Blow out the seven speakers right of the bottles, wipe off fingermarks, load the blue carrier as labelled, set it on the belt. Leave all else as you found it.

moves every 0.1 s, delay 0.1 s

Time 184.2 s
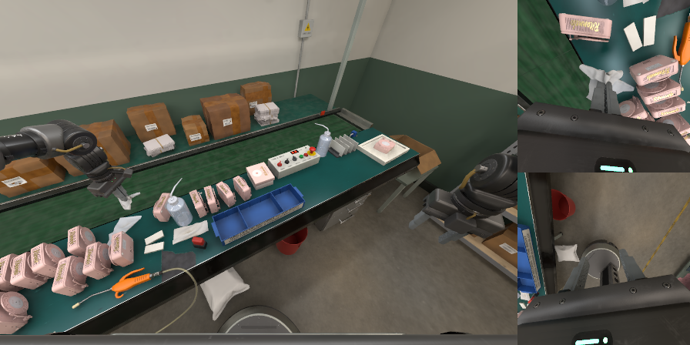C546 R612610303500600500581500441056e655532262 L367644350500600500485500401002e363545295 E500546

L500555500
L500546500
L500538500
L501530500
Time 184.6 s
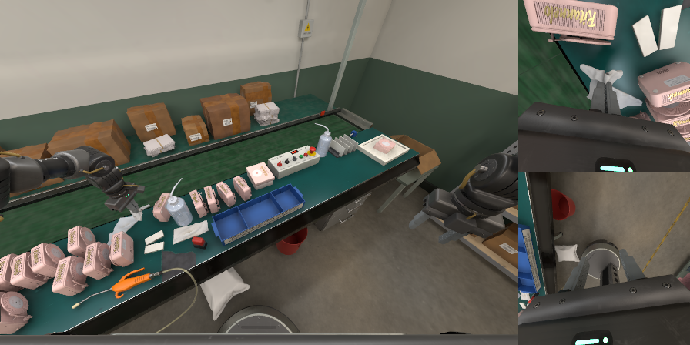C546 R612610303500600500581500441056e655532262 L367665350500600500485500401002e367558299 E500546

L500527500
L500525500
L500525500
L500522500
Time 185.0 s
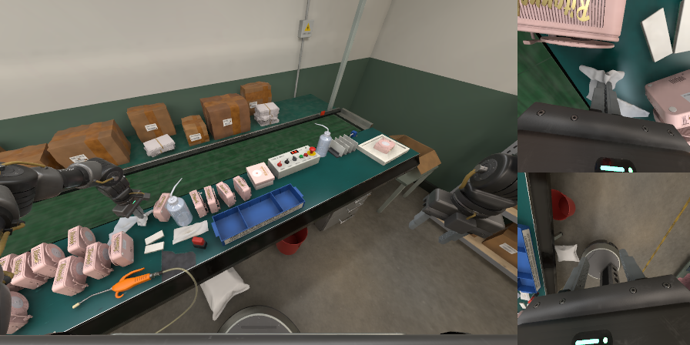C546 R612610303500600500581500441056e655532262 L367676350500600500485500401002e370567301 E500546

L500516500500500500540
L500509500500500500540
L501503500500500500540
L500500500500500500540
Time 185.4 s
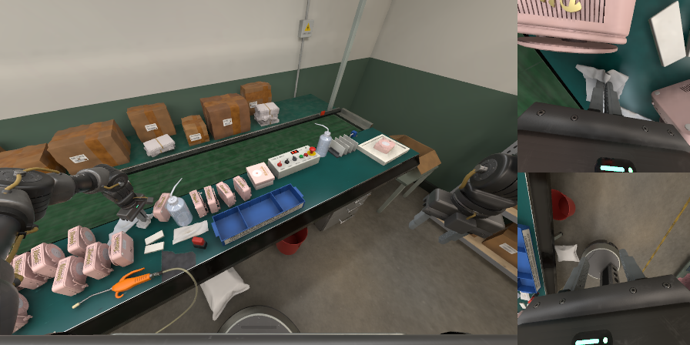C546 R612610303500600500581500441056e655532262 L367682350500600500485500401012e373572302 E500546

L500499500500500500531
hold
hold
hold
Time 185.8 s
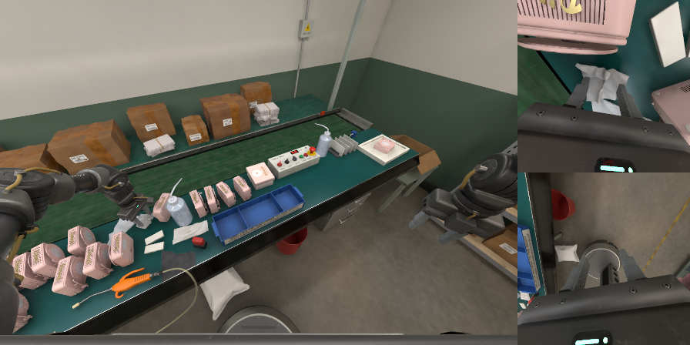C546 R612610303500600500581500441056e655532262 L367682350500600500485500401050e373572303 E500546

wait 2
L500495500
L500488500
L500475500
L500464500
L500454499
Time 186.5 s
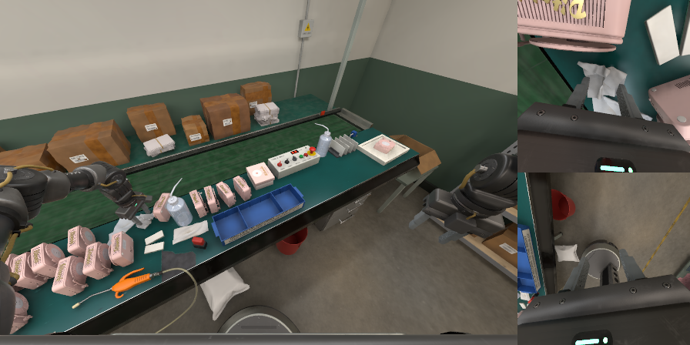C546 R612610303500600500581500441056e655532262 L367678350500600500485500401050e371569301 E500546

L500449499
L500446500
L500446500
L500446500
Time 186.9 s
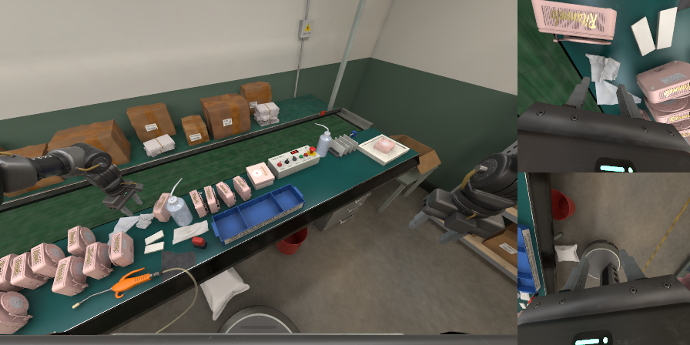C546 R612610303500600500581500441056e655532262 L367658350500600500485500401050e365556297 E500546

L500448500
L500452500
L500459500
L500470500
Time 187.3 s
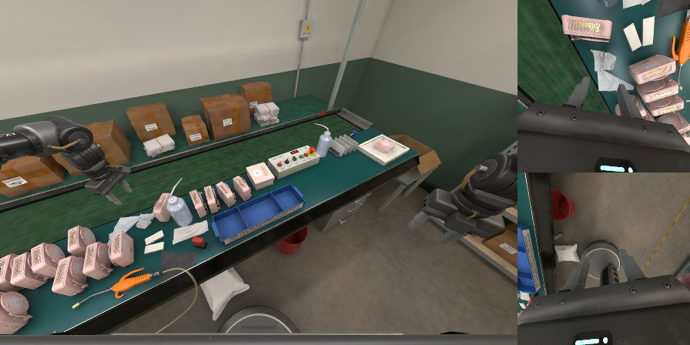C546 R612611303500600500581500441056e655532262 L367637350500600500485500401050e362545293 E500546

L500480500
L500491500
hold
hold
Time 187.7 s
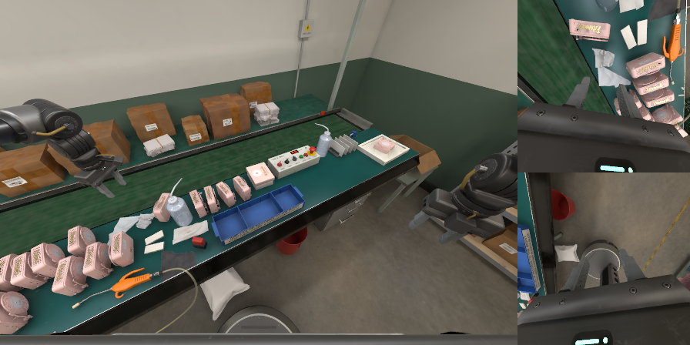C546 R612610303500600500581500441056e655532262 L367627350500600500485500401050e362540292 E500546

hold
hold
B500500498
B500500492
B500500483
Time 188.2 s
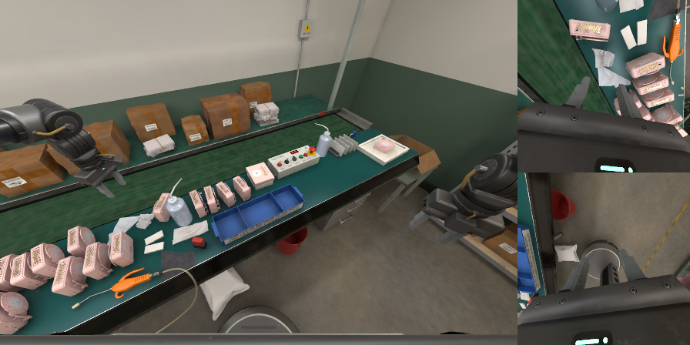C546 R612610303500600500581500441056e655532262 L367627350500600500485500401050e362540292 E500546

B500500473
L502499501 B500500465
R502500499 B501500457
R501500499 B501500449
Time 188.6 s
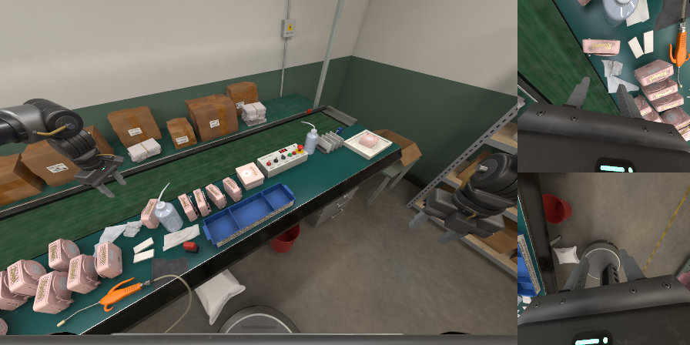C546 R612610303500600500581500441056e654532264 L368627350500600500485500401050e361540290 E500546

L501500500 B501500443
B500500438
R501500499 L501499500 B500500432
B500500425
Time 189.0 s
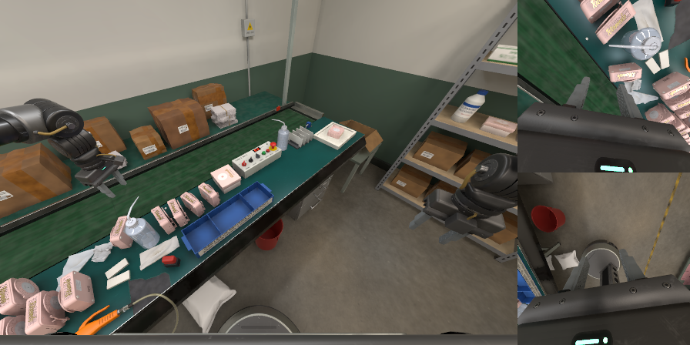C546 R612610302500600500581500441056e654532266 L368628350500600500485500401050e360540289 E500546

L501499500 B501500423
B501500420
B501500419
L500500500500501500500 B501500417
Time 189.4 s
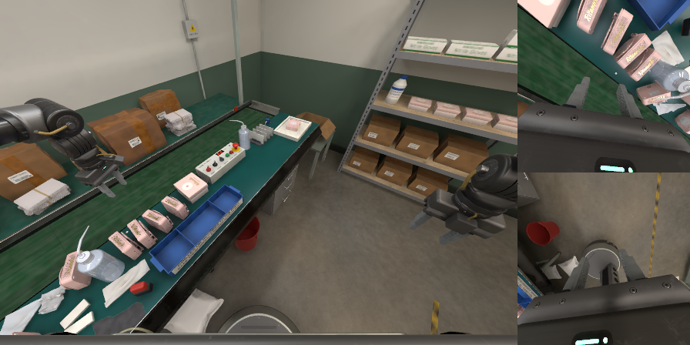C546 R612611302500600500581500441056e654532266 L368627350500600500485500401050e360540288 E500546

B501500417
B500500416
R501500499 B500500419
B501500424
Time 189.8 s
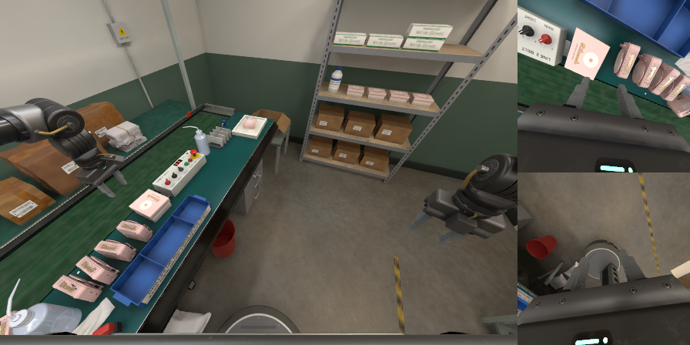C546 R612611302500600500581500441056e654532266 L368627350500600500484500401050e360540288 E500546

B501500427
B501500432
B501500437
R499500500 L500500499 B500500444
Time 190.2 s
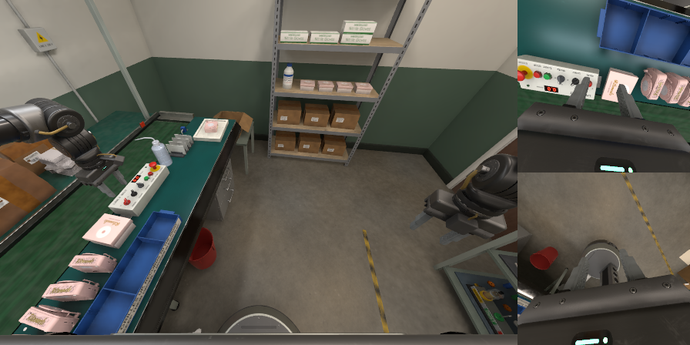C546 R612610302500600500581500441056e654532265 L368627350500600500484500401050e361540290 E500546

B500500450
L499500499 B500500458
R499499500 L498500499 B501500467
B500500475
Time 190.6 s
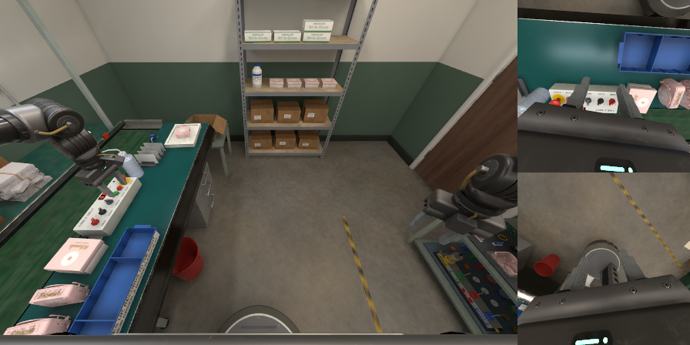C546 R612611302499600500581501441056e654532263 L368627350500600500484500401050e361540291 E500546

B500500483
R499500501 L499500499500499500500
B503500499
L499500499 B509500502
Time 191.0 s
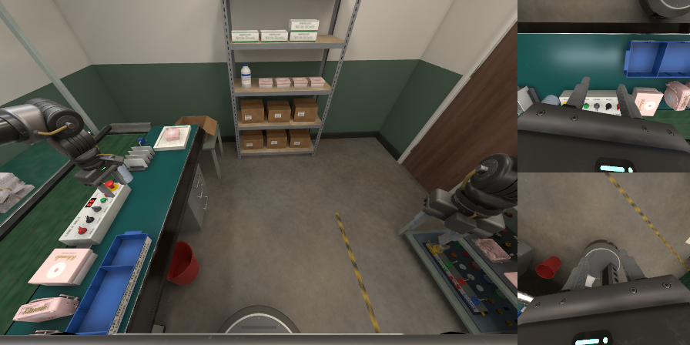C546 R612611303499600500581500441056e655532262 L367627350500600500485499401050e362540293 E500546

B516500504
B524500506
B531500508
B537500509
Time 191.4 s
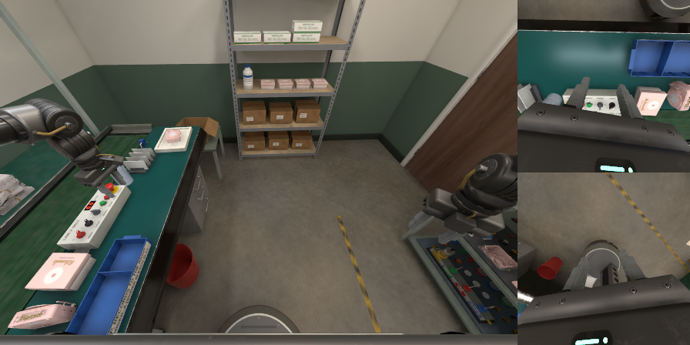C546 R612610303500600500581500441056e655532260 L367627350500600500485500401050e362540292 E500546

B544500510
B549501511
B554501513
L499501501500500500500 B559501513
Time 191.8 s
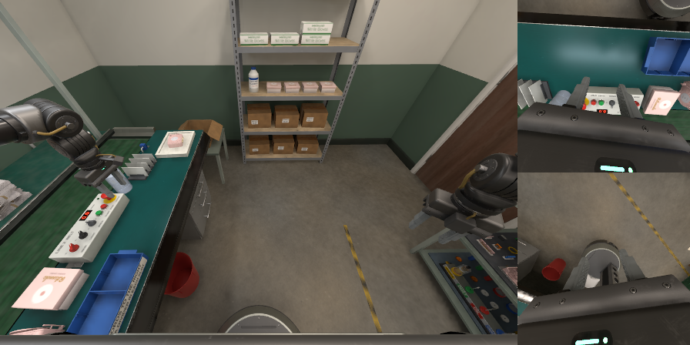C546 R612611303500600500581500441056e655532258 L367627350500600500485500401050e362540291 E500546

B564501513
B567501515
B570501515
B571501515
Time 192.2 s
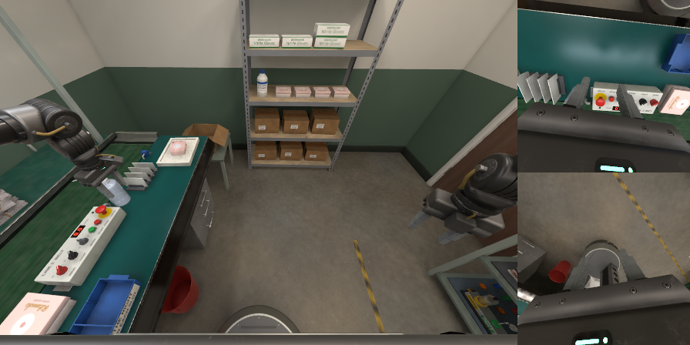C546 R612611303500600500581500441056e655532258 L367627350500600500485500401050e362540289 E500546

L500500500 B573501517
B574501517
B572501516
B571501516
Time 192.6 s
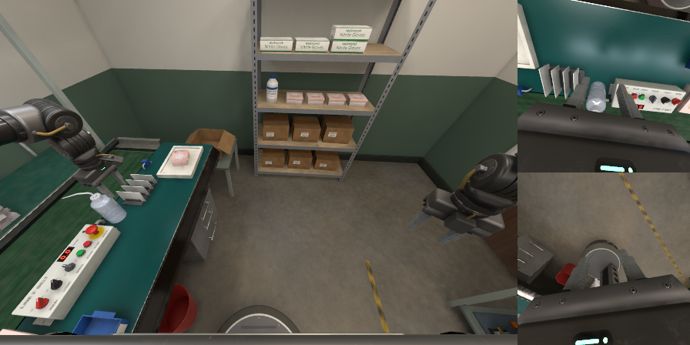C546 R612611303500600500581500441056e655532257 L367627350500600500485500401050e362540289 E500546

B570501516
B567501515
B564501514
B559501513
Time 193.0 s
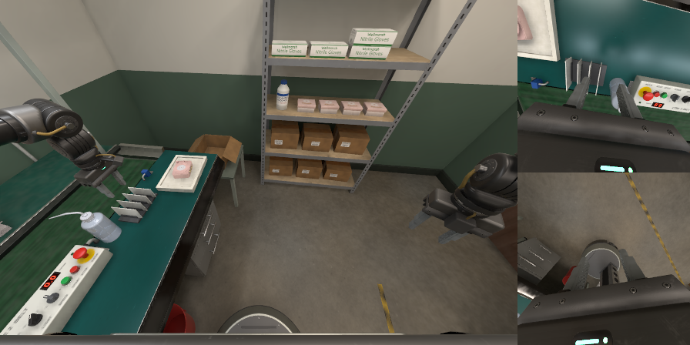C546 R612611303500600500581500441056e655532258 L367627350500600500485500401050e362540290 E500546

B555501512
B550501511
B544501509
B539500508
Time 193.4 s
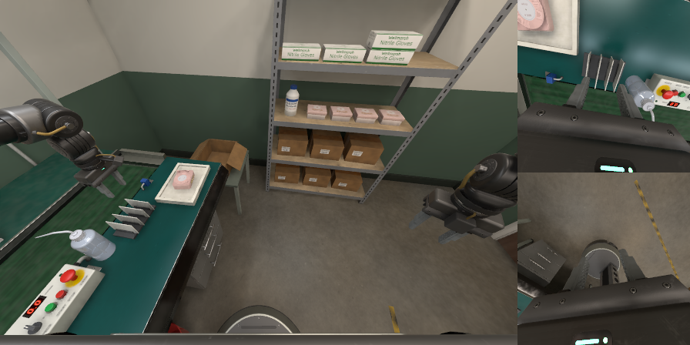C546 R612611303500600500581500441056e655532258 L367627350500600500485500401050e362540290 E500546

B531500506
B524500505
B517500505
B510500503
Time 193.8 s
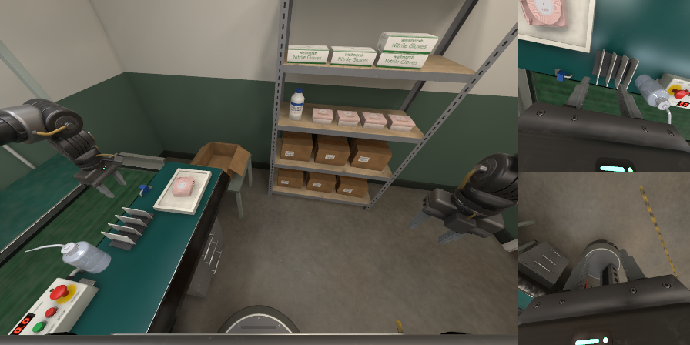C546 R612611302500600500581500441056e655532260 L367628350500600500485500401050e362540291 E500546

hold
hold
hold
hold
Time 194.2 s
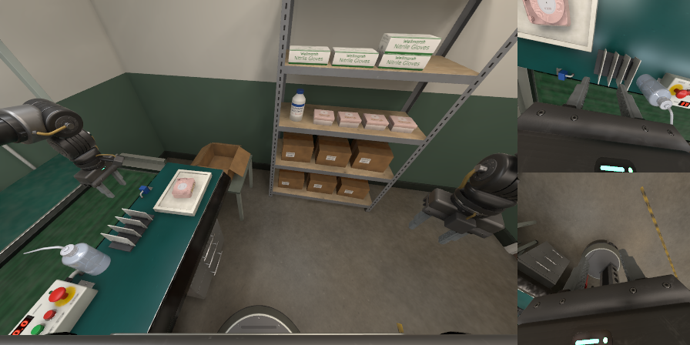C546 R612610303500600500581500441056e655532262 L367627350500600500485500401050e362540292 E500546

hold
hold
hold
hold
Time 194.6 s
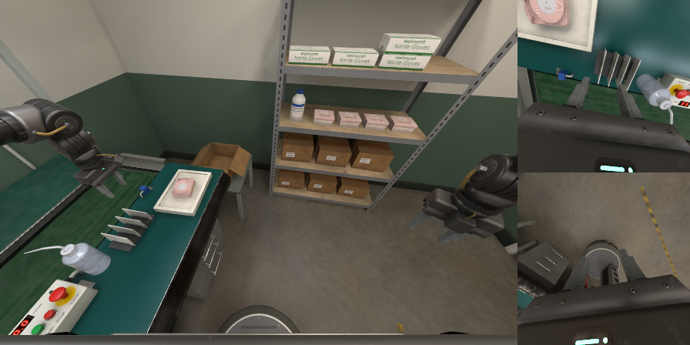C546 R612611303500600500581500441056e655532262 L367627350500600500485500401050e362540292 E500546

L499504500500500500470
L498511500
L496522501500501500500
L493532501
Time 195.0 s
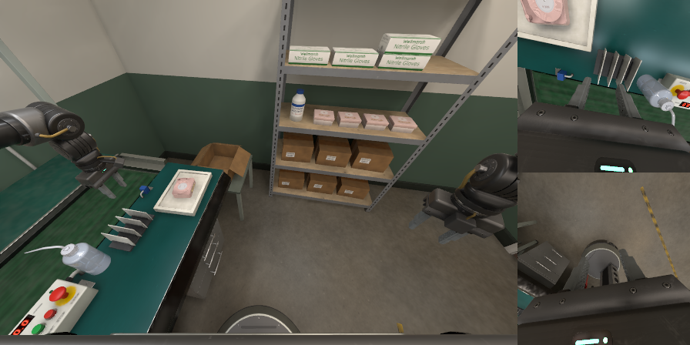C546 R612611303500600500581500441056e655532262 L367630350500600500484500401039e362541293 E500546

L491541502500501500500
L490546502
L492544502501501500500
L493538501501501500500
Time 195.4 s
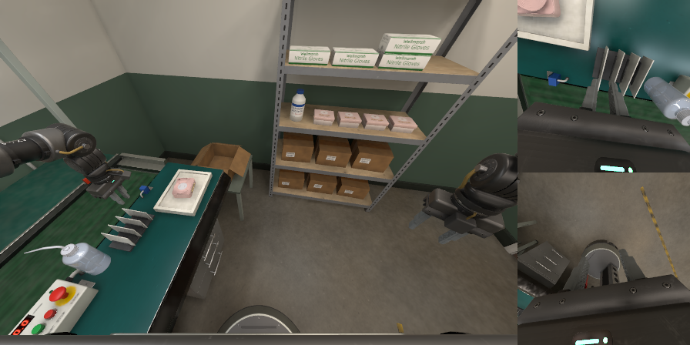C546 R612610303500600500581500441056e655532262 L363647351500600499483499401020e363550295 E500546

L495527501
L497517500
L499507500
hold
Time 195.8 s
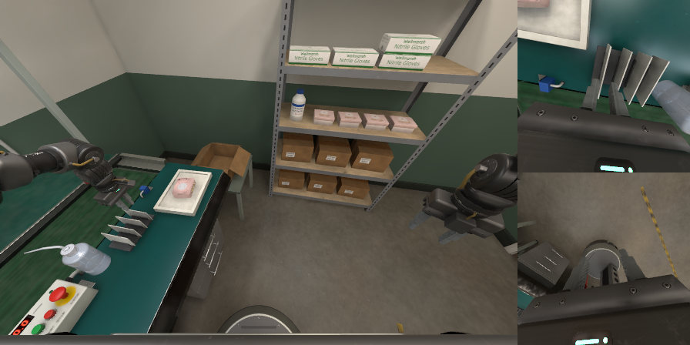C546 R612610303500600500581500441056e655532262 L362657351500600500482500402020e365557297 E500546

hold
L501504500
L501510500
L502517500500499500500
L502520500
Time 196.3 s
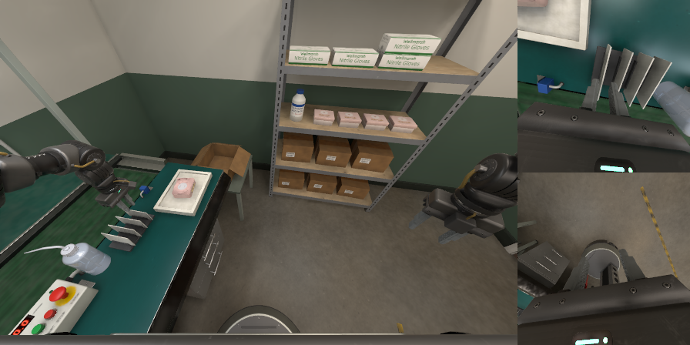C546 R612611303500600500581500441056e655532262 L362659351500600500482500402020e365559298 E500546

L501522499
L500520500
L500517500
L500513500
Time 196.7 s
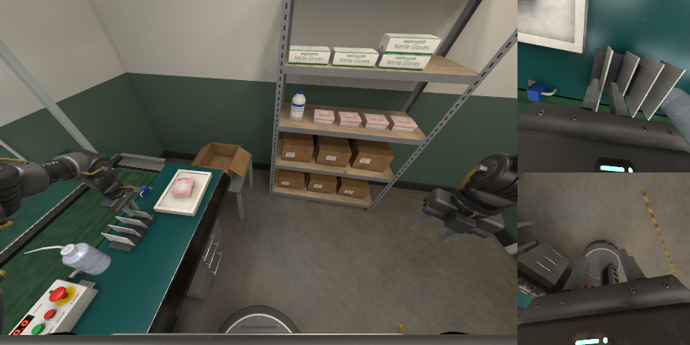C546 R612611303500600500581500441056e655532262 L362668351500600500483500401020e368564299 E500546

hold
hold
L500500500
L500500500500500500480
hold
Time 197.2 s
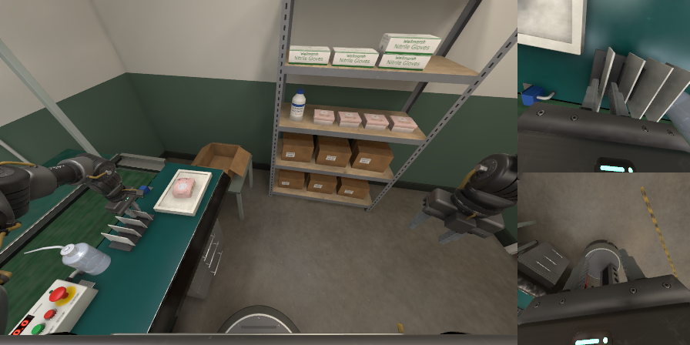C546 R612611303500600500581500441056e655532262 L362671351500600500483500401020e369567300 E500546

hold
hold
L500500499
hold
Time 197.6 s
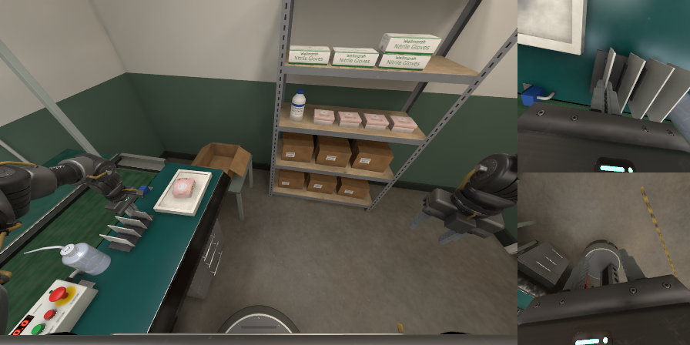C546 R612611303500600500581500441056e655532262 L362671351500600500483500401002e369567300 E500546

hold
hold
L500494500
L500487500e497488499
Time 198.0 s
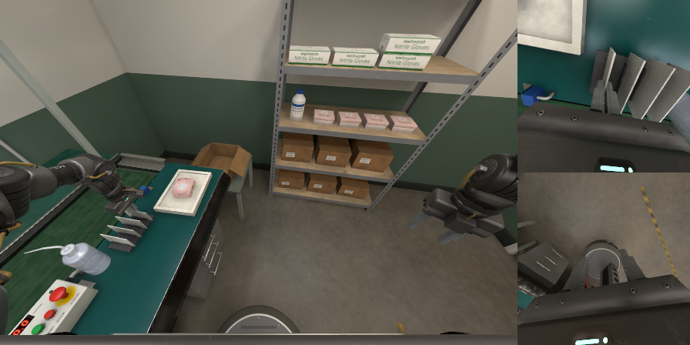C546 R612611303500600500581500441056e655532262 L362671351500600500483500401002e369567300 E500546

L500475500
L500464500
L500454500
L500449500
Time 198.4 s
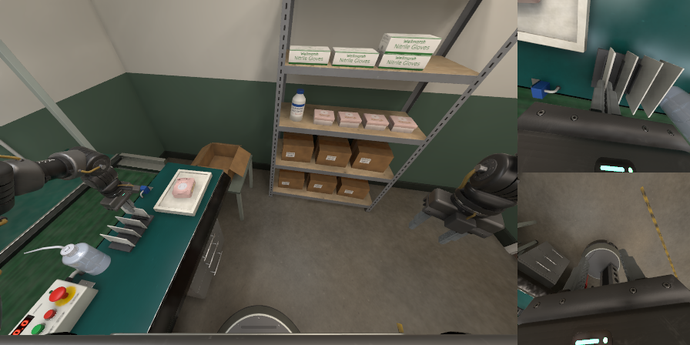C546 R612611303500600500581500441056e655532262 L362662351500600500483500401002e366560298 E500546

L500447499
L500446499
L500447499
L500448500e500469496
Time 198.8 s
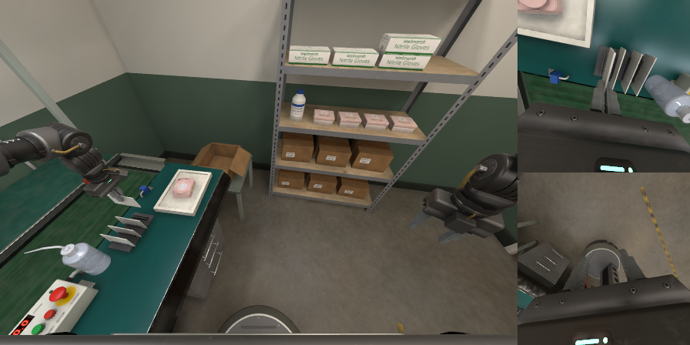C546 R612611303500600500581500441056e655532262 L362641351500600501483501401002e362548294 E500546

L500452500e501471496
L500457501e503474498
L501470500e503482499
L500481500e503485499
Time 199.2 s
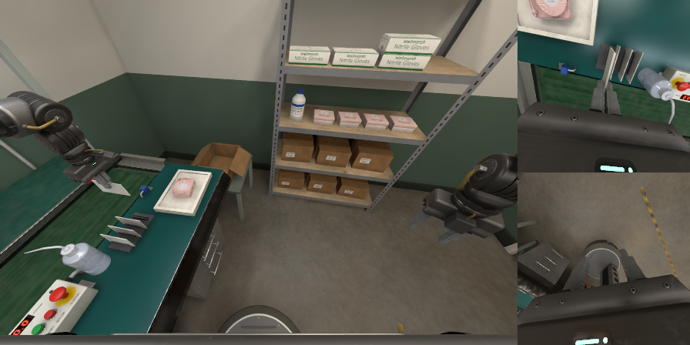C546 R612611303500600500581500441056e655532262 L362621351500600500483501401002e362537292 E500546

L500492500
hold
L500500500
hold
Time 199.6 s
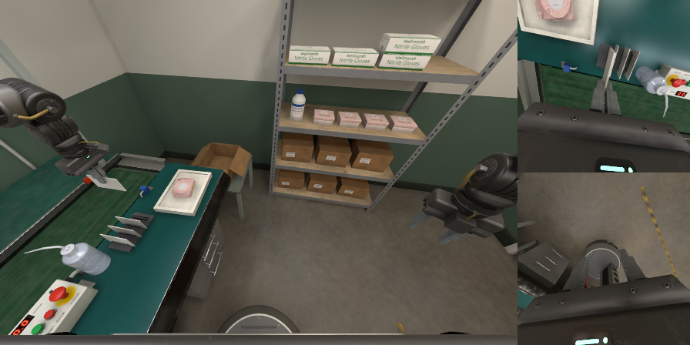C546 R612610303500600500581500441056e655532262 L362616351500600500483500401002e363533292 E500546

hold
B500500501
B500500505
B500500512
B500500519
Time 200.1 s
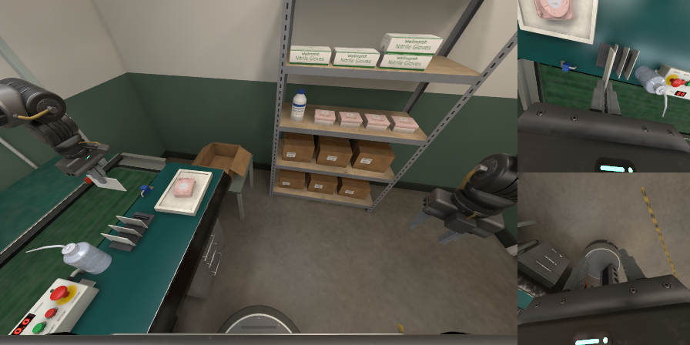C546 R612611303500600500581500441056e655532261 L362616351500600500483500401002e363533292 E500546

B500500525
L498500499 B500500531
R499500501 B500500537
B500500542
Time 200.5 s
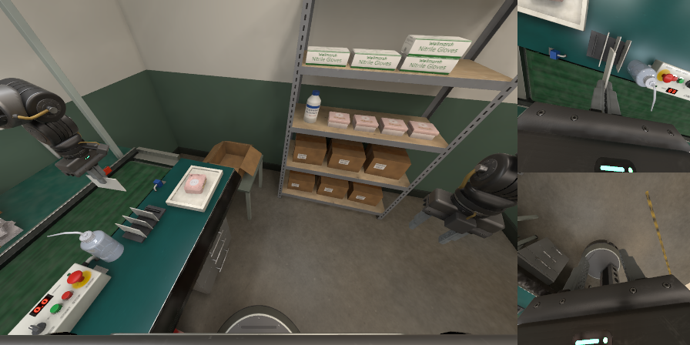C546 R612610303500600500581500441056e655532260 L362616351500600500483500401002e364533293 E500546

B500500548
L500500499 B500500553
L499500499 B500500558
R499499500 L499500499 B500500562
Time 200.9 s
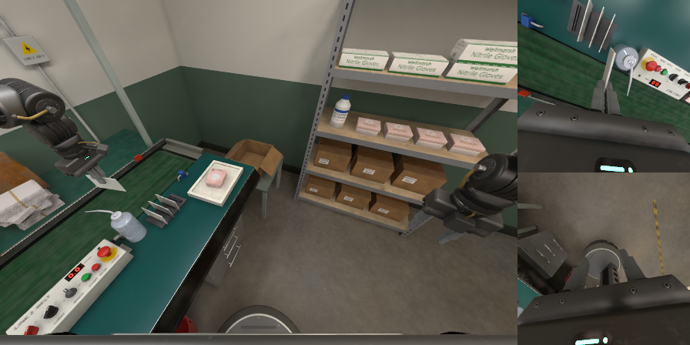C546 R612611303500600500581500441056e656531259 L362616350500600500483500401002e364533294 E500546

L499500499500499500500 B500500567
B500500570
B500500575
B500500578
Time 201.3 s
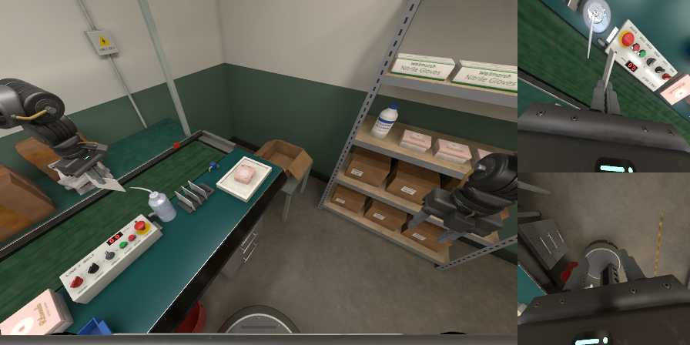C546 R612610303500600500581500441056e656531258 L362616350500600500484500401002e364533295 E500546

B500500579
B500500581
B500500583
R500500500 B500500585
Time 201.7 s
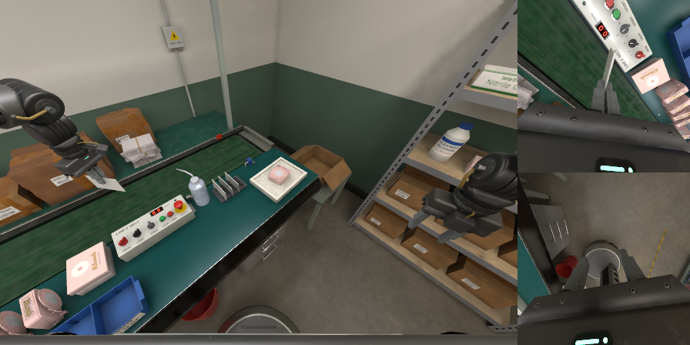C546 R612610303500600500581500441056e656531257 L362616350500600500484500401002e365533295 E500546

B500500586
B500500586
B500500587
B500500585
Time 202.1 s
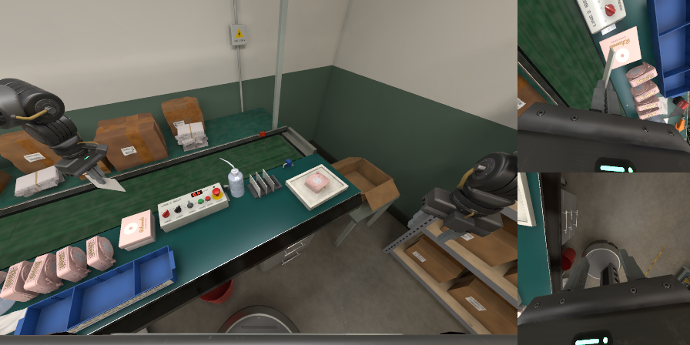C546 R612610303500600500581500441056e656531258 L362616350500600500484500401002e365533295 E500546

L500499499 B500500585
B500500584
B500500583
B500500579
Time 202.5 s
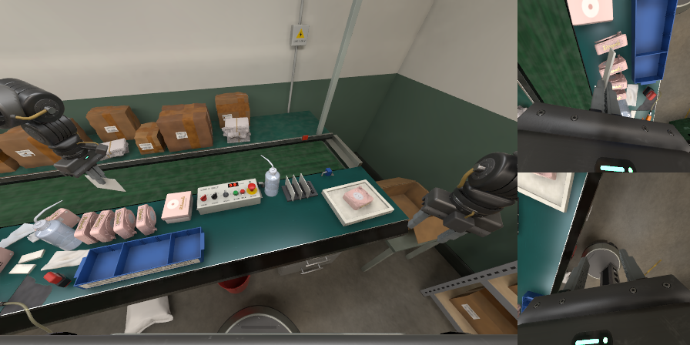C546 R612610303500600500581500441056e656531258 L362616350500600500484500401002e364533295 E500546

B500500576
B500500573
B500500571
B500500567
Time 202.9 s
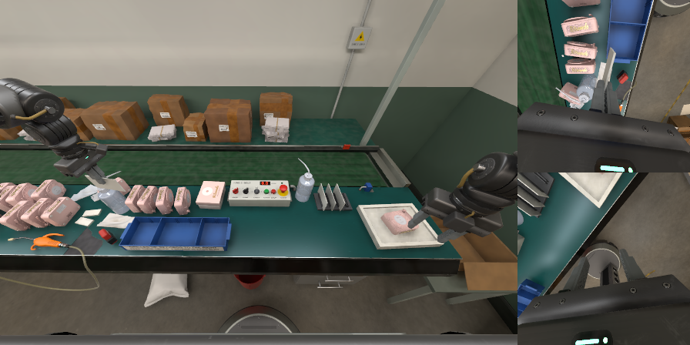C546 R612610303500600500581500441056e656531258 L362616350500600500484500401002e364533295 E500546

R500500499 L500500500 B500500561
B500500557
B500500553
L501499500 B500500547
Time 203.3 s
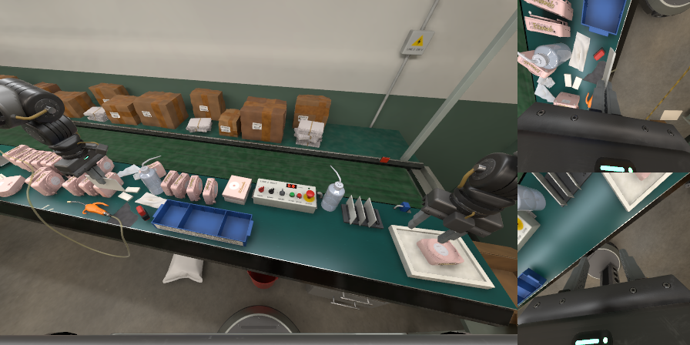C546 R612610303500600500581500441056e656531259 L362616350500600500484500401002e364533294 E500546

L501500501 B500500542
L501500501 B500500536
B500500530
R501500499 B500500524
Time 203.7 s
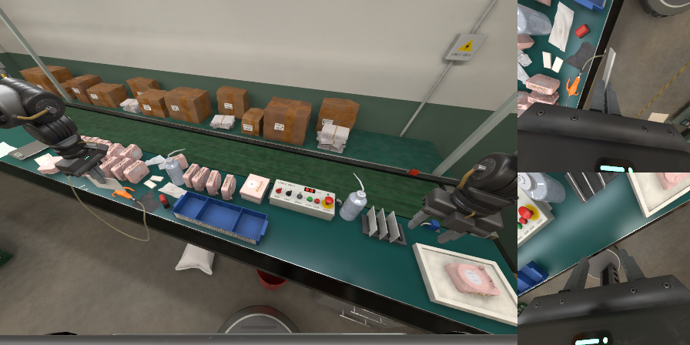C546 R612610303500600500581500441056e655531261 L362616351500600500484500401002e363533293 E500546

L501499500 B500500518
R501500498 L502499501500501500500 B500500511
R501500499
hold
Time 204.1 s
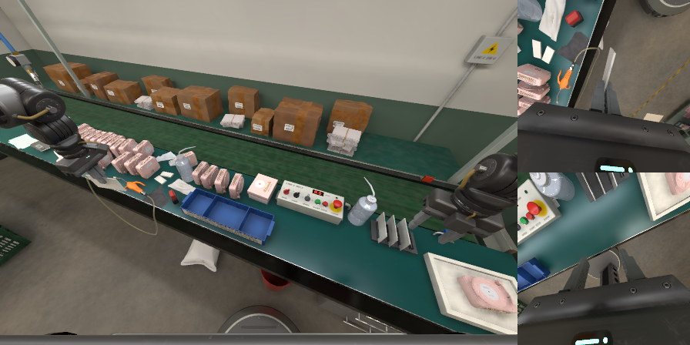C546 R612610303500600500581500441056e655532262 L362616351500600500483500401002e363533292 E500546

hold
hold
hold
L503502501500498500500
L508503502500495500500
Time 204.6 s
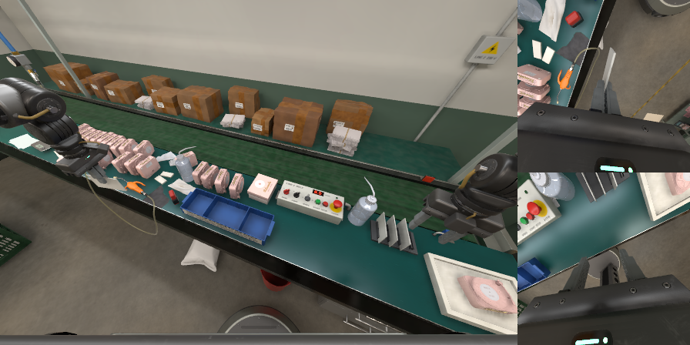C546 R612610303500600500581500441056e655532262 L362616351500600500483500401002e363533292 E500546

L516507504500491500500
L522510506500487500500
L528513507500484500500
L531513508500482500500
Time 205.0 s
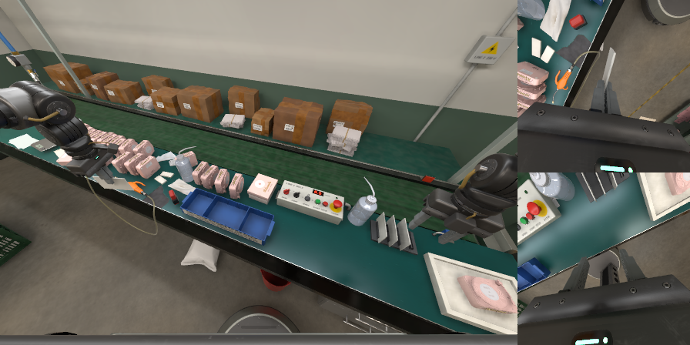C546 R612610303500600500581500441056e655532262 L368619353500600500495500400002e364535294 E500546

L532514509500481500500
L532514509500481499500
L532514509500481499500e514503515
L532514508500481500500e515499514
